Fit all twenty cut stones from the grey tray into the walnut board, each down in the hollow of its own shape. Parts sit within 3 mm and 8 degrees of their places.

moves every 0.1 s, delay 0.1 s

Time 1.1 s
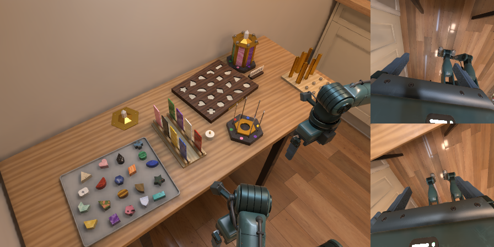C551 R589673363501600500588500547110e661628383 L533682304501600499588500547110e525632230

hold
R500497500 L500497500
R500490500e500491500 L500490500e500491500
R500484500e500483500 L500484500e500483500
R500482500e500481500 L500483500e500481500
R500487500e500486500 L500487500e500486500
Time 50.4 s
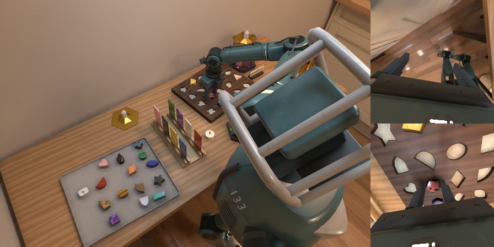C551 R529724468500600500574500567039e595642442 L473675237501600500510500599110e530625189

R500480499e506500496
R497467496e507500495
R492456491e505498496
R484451483e498499501
R476452474
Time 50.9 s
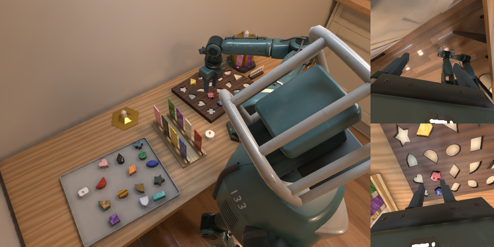C551 R527707465500600500574500567039e597641441 L473675237501600500510500599110e530624189

R468460466
R463469460
R459477457
R458483455e456504521
R458489455e450506520
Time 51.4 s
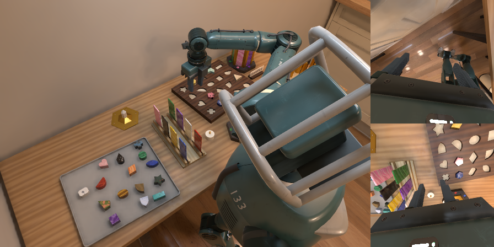C551 R508689445500600500574500567039e585641448 L473675237501600500510500599110e530625189

R457493454
R456495454
R457498454
R456501454
R457506455
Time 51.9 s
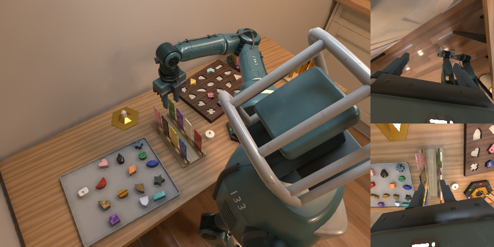C551 R485686419501600500574499567039e553644455 L473675237501600500510500599110e530625189

R458514456e438505490
R461522459e446506486
R465533463499501501500e453511483
R471545469e464516484
R479553479
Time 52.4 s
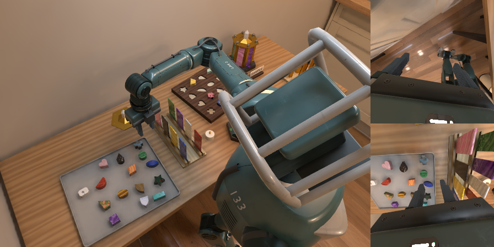C551 R464698396501600500575499566039e521648449 L473675237501600500510500599110e530625189

R486556487
R493547494
R498534499
R500518501
hold
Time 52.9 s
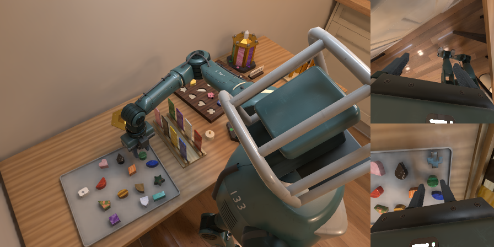C551 R459722390500600500575500566039e513658443 L473675237501600500510500599110e530625189

hold
hold
hold
R500505500
R500510500
R501511500
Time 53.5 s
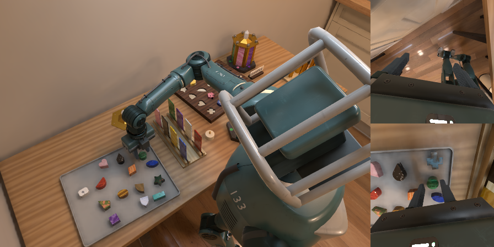C551 R459724390500600500575500566039e513658443 L473675237501600500510500599110e530625189

R500509500500500500461
hold
R500501500
hold
R500499500
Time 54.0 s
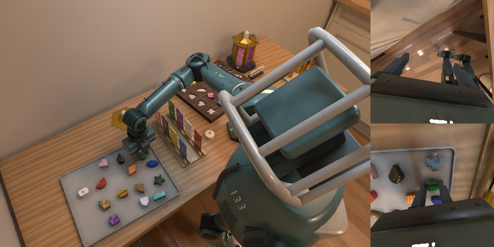C551 R459727390500600500575500566030e513660443 L473675237501600500510500599110e530625189

R500491500
R501480500
R502467502e502485504
R505457504e505482506
R511450508e511479509
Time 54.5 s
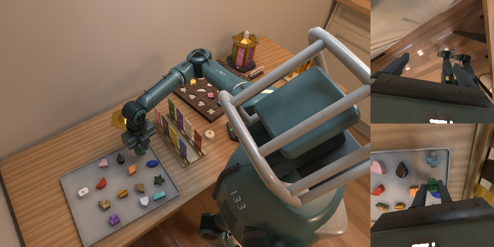C551 R460716391500600500575500566029e513656444 L473675237501600500510500599110e530625189

R518448514
R526452522
R533459527
R539468532
R542476535
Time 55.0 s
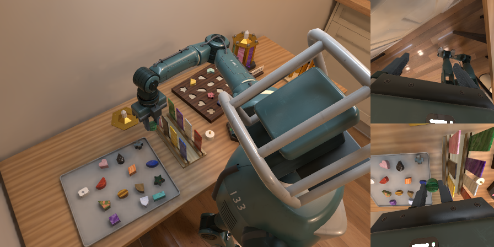C551 R473691402499600499575501566029e527646451 L473675237501600500510500599110e530625189

R545483536
R547489538
R547494539501499499500
R547497538
R547499538
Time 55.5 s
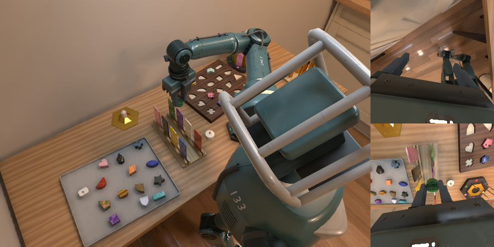C551 R497683423500600500574500567029e561643455 L473675237501600500510500599110e530625189

R547500539
R547501539e558504475
R547501538e551503471
R546501539e545492469
R546500538
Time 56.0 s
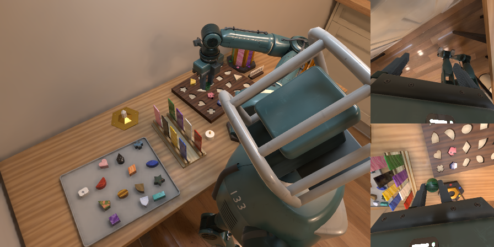C551 R523684445500600500574500567029e595643443 L473675237501600500510500599110e530625189

R546501538
R547504539
R546507538
R546510538e513505484
R544516537
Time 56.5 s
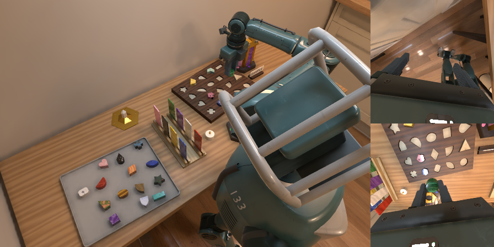C551 R548686466500600499574500567029e611641428 L473675237501600500510500599110e530625189

R542522536
R539530533
R533538529
R525546522
R517550516e497518503
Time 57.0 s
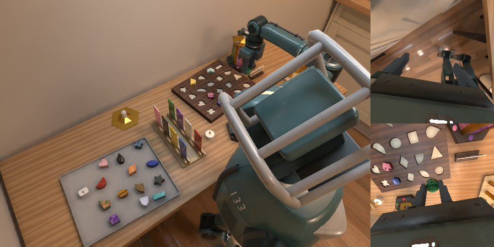C551 R569702484500600500575500567029e614645424 L473675237501600500510500599110e530625189

R508542509e497519502
R501530503e498512501
R499516500500499500500
hold
R499500500
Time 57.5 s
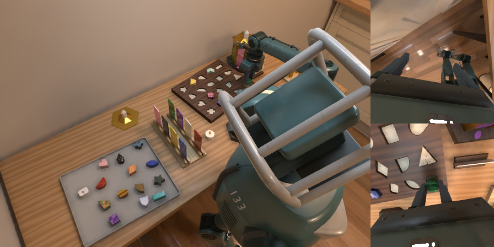C551 R573718488500600500574500567029e613652425 L473675237501600500510500599110e530625189

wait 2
R500504501
R500508501
R500509501
R500508500
R500507500
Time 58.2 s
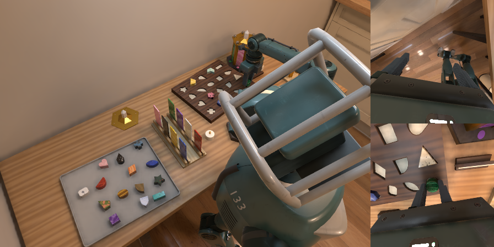C551 R573721488500600500574500567029e613653425 L473675237501600500510500599110e530625189

R500506500500500500510
R500504500500500500507
hold
R500500500
R500498500
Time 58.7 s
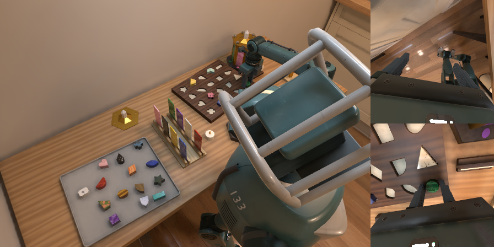C551 R573724488500600500574500567037e612654426 L473675237501600500510500599110e530625189

R500491500
R499481499
R496467497
R491456493500501500509e504487496
R481451486
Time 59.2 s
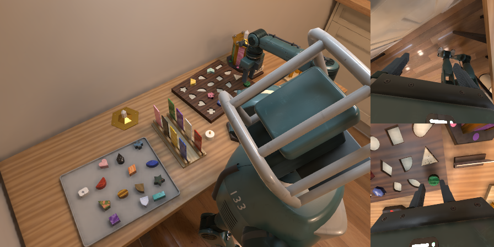C551 R571713487500600500574500567037e613650425 L473675237501600500510500599110e530625189

R471454480
R462460474
R458467469500501500500
R455474465e492496510
R454480462e488498514
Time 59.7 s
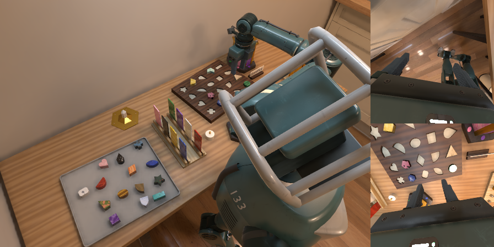C551 R553691473500600501575499566046e613643426 L473675237501600500510500599110e530625189

R453484460e484498518
R454488459499501500500e481499521
R454491457
R456493455
R457495454499501501500
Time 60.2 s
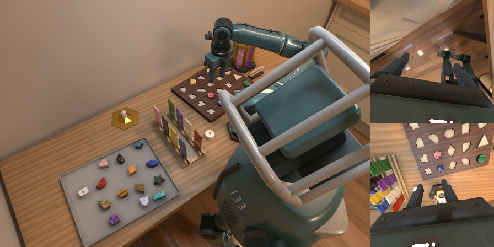C551 R529683450501600500576499565046e603642436 L473675237501600500510500599110e530625189

R458497454e460500527
R459499452e451502528
R461500451e444502526
R462501449500501501500e437504524
R463503448
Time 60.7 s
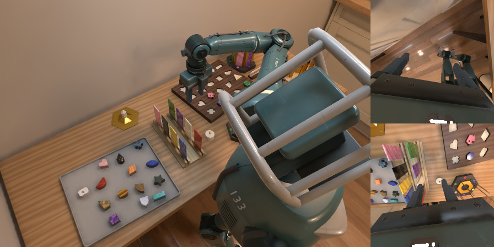C551 R507682423500600500576500565046e579641450 L473675237501600500510500599110e530625189

R464504448499501500500
R466507447499501500500
R469511448
R471516447
R472521447499501501500
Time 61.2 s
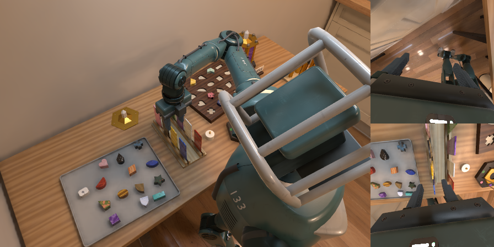C551 R490686394500600501577499564046e538645454 L473675237501600500510500599110e530625189

R474526450
R477535454499501500500
R481542460e461520474
R486549469500501501500e474523479
R490552479500501501500e485525483
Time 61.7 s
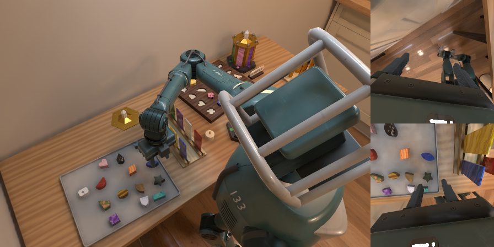C551 R478705369501600500578499562046e507654440 L473675237501600500510500599110e530625189

R494545489e495521491
R497533497
R499518500
hold
hold
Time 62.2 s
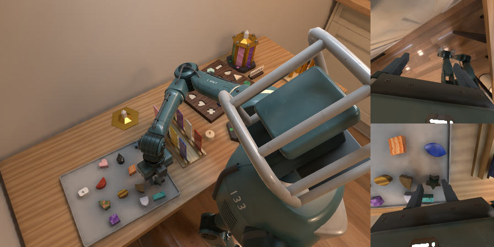C551 R476722364500600500579500562046e503664434 L473675237501600500510500599110e530625189

hold
hold
R501505501
R501509501
R500510501
R500508501500501500460
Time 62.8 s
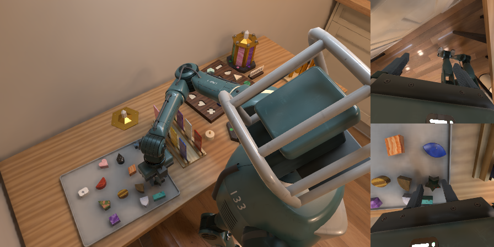C551 R476725364500600500579500562046e503665435 L473675237501600500510500599110e530625189

R501505500500501500460
R500502500500500500460
R500500500500500500462
R500498500500500500500
R500490500
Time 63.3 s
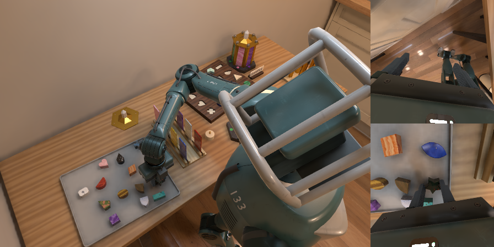C551 R477727364500600500579500561036e504666434 L473675237501600500510500599110e530625189

R500480501
R501467503
R501455507
R504450517500501500500e509473513
R506450528e520471520
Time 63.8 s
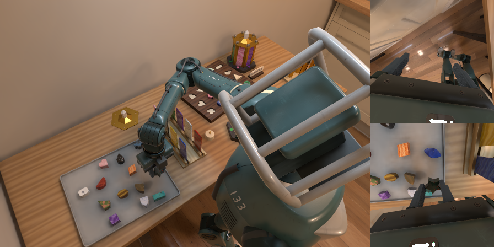C551 R477710367500600500579500561036e504660436 L473675237501600500510500599110e530625189

R508455539500501499500
R510463547500501499500
R512473553
R512481557501501500500
R512488559
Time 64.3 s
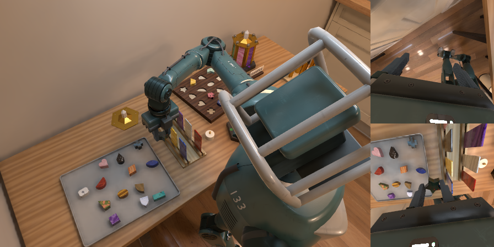C551 R481689391500600499580500560036e523648450 L473675237501600500510500599110e530625189

R512492560500501500500
R513496561
R512499561501501500500
R512501560
R512503561501501499500
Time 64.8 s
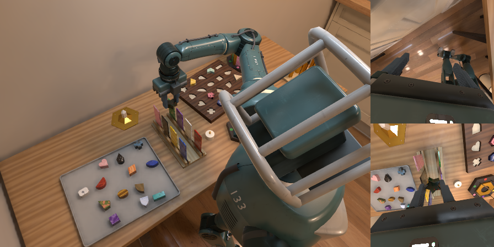C551 R487686425500600499581501558036e554644455 L473675237501600500510500599110e530625189

R512505561
R512508560501501500500e522499497
R512513559
R511518557500501500500
R510526554500501500500
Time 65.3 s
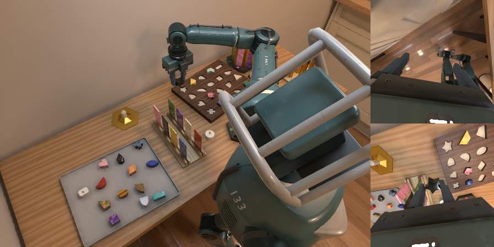C551 R494691458500600500582500557036e568641453 L473675237501600500510500599110e530625189

R509534549501501500500
R507544539501501500500
R504549527
R501543514
R500532505501501500500
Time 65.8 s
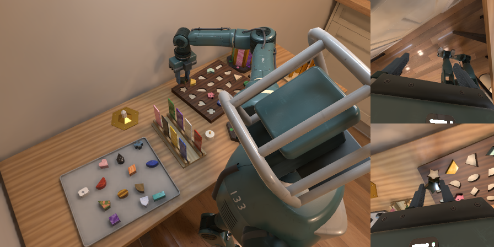C551 R498713479501600500583500555036e567641454 L473675237501600500510500599110e530625189

R499517500
hold
hold
hold
R500504499
R500509499
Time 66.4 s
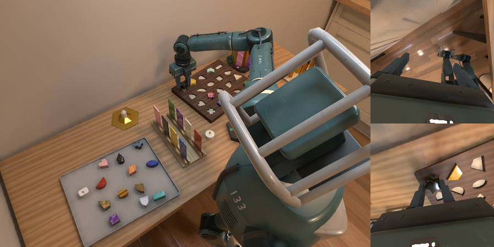C551 R497719480500600500584499555036e565642454 L473675237501600500510500599110e530625189

R500510500
R500509500
R500507499
R500506499500501501510
R500503500499501500507
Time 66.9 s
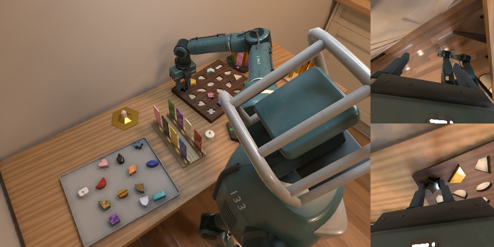C551 R498723480500600500584499554036e564643454 L473675237501600500510500599110e530625189

R500501500499500500500
hold
R500499500
R500491500
R498482499
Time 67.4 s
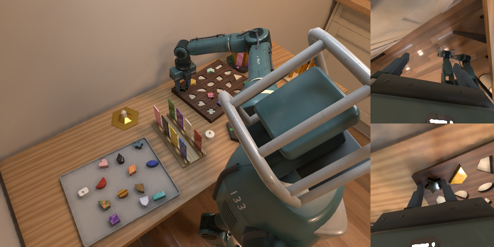C551 R498724480500600500584500554043e564643454 L473675237501600500510500599110e530625189

R489474493
R477470485500501500496
R464476476500502500500
R454485469500502500500
R451494465500502499500
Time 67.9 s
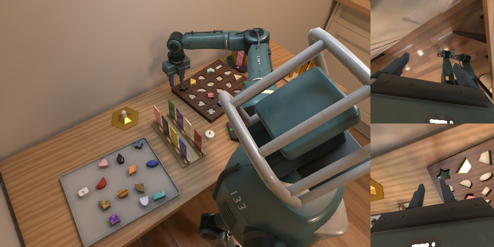C551 R488711473500600500585500553039e560643455 L473675237501600500510500599110e530625189

R451498463500502500500
R453500460500502500500e459507498
R456500458500502500500e458505495
R458499457500502500500e457506492
R459500455500502500500e457508489
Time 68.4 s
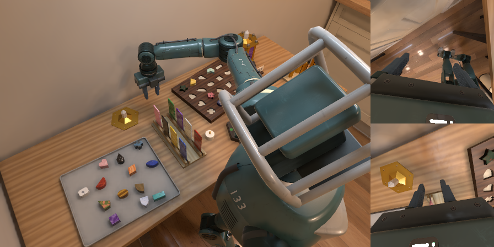C551 R463710452500600500587500549039e538648454 L473675237501600500510500599110e530625189

R461500454500502501500e458504487
R463500452500502501500
R465500450500502500500
R468500449500502500500
R470500448499502501500
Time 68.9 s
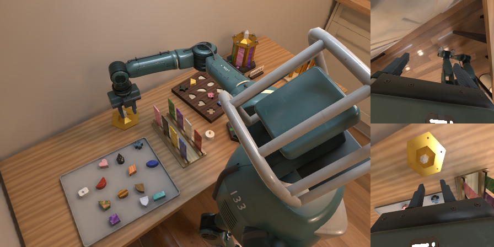C551 R442710425501600500589499546039e515652445 L473675237501600500510500599110e530625189

R472500446499502501500
R474503445500502500500
R477507445500502500500e466502468
R480515448500502500500
R483521453
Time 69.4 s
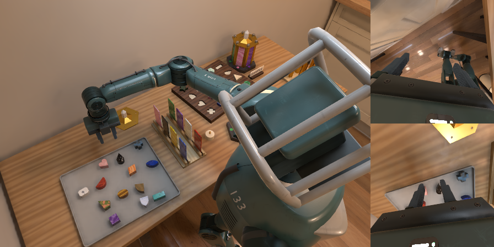C551 R428711395501600500591500542039e495654429 L473675237501600500510500599110e530625189

R490526469500501501500
R495525485500501501500
R499515496
hold
hold
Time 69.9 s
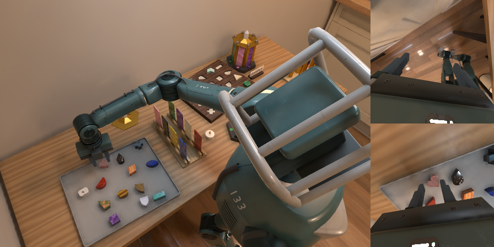C551 R423723380500600500591500541039e488660418 L473675237501600500510500599110e530625189

hold
hold
R499505500
R499510500
R500511500
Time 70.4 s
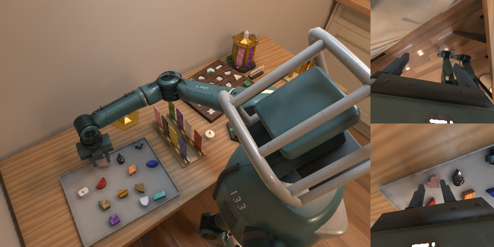C551 R423724380500600500591500541039e488660418 L473675237501600500510500599110e530625189

R501508500500500500461
R501505500
hold
hold
R499499500
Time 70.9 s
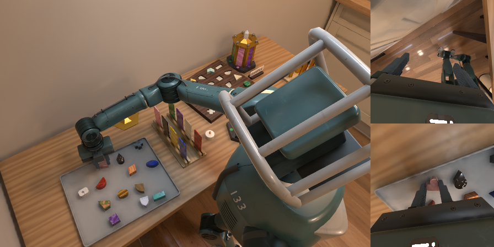C551 R423727380500600500591500541030e488662418 L473675237501600500510500599110e530625189

R500491500
R500479501
R504465503e502482509
R509455506e505477514
R518451514500498499500e512478521
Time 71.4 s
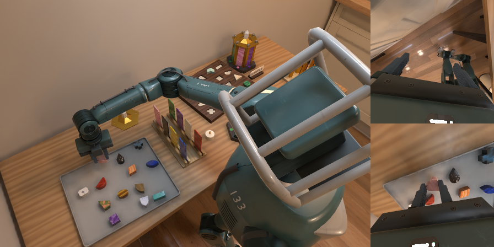C551 R424716381499600500591500541030e488658420 L473675237501600500510500599110e530625189

R528451522e520480528
R536459528500498500500e530484534
R542467532500498500500e536487535
R546475536500498499500e544490536
R548481537500498499500
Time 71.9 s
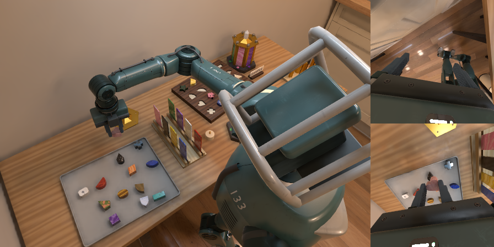C551 R442693396499600500590501544030e502647436 L473675237501600500510500599110e530625189

R550486538500498499500
R551490539500497499500
R551494540
R550496539500498499500
R551498539500498499500
